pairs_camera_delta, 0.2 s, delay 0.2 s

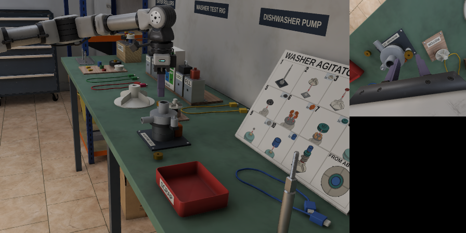R -44 -82 1077, -3 93 36, -7 -36 93, 41. Camera 448, 4 -93 -35

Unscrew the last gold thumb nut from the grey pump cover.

position x=+0 y=+2 z=+2 rotation rx=-0.2 ry=+3.1 rz=+1.2
